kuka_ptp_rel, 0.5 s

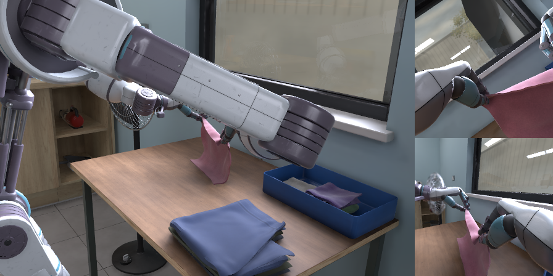R joints 74 42 -89 102 56 -5 38, 656 70 178, 2 66 -75, 73 51 47, 0, tips 20 45 154, 31 62 155, 6 63 154. L joints 72 67 -94 115 140 47 -67, 704 284 202, 71 -7 -70, -69 15 -71, 0, tips 21 -47 155, 30 -64 155, 5 -62 155. Torso joints 538. Base. Camera -205 -988 619, 56 77 -31, 81 -59 2

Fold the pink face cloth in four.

R: PTP_REL {A1 9.24, A2 -3.39, A3 -13.75, A4 -8.01, A5 3.44, A6 10.14, A7 2.88}
L: PTP_REL {A1 -0.74, A2 -5.10, A3 0.89, A4 -7.25, A5 -1.08, A6 -1.77, A7 1.70}
